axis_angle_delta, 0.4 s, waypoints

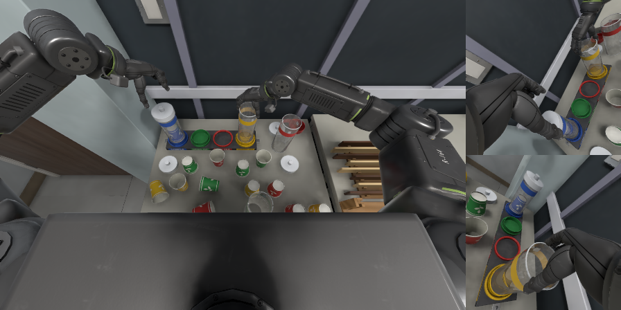R 547 -60 178, 4 2 -100, 50 87 4, 71, tips 13 -4 105, 18 79 106, 3 80 105, -11 77 102, -23 76 91. L 476 221 323, 1 0 -100, -88 48 -1, 72, tips 13 4 104, 18 -78 107, 3 -83 105, -10 -84 102, -24 -84 88. Base. Head 0 63. Camera 117 1 645, 45 0 -89, 0 -100 0

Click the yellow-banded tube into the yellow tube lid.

right position: 0.0 0.0 -1.1; gripper: 5.6; thumb: -0.1 2.6 0.2; index: -0.1 -1.4 0.1; middle: 0.1 -1.3 -0.1; ring: 0.1 -0.4 0.0; little: 0.0 0.1 -0.1
left position: 0.0 0.0 0.0; gripper: 7.3; thumb: 0.0 0.0 0.1; index: -0.1 -0.4 -0.2; middle: 0.0 0.0 0.0; ring: 0.0 0.0 0.0; little: 0.0 0.0 0.0
base: 0.0 0.0 0.0
head: 0.0 -0.1
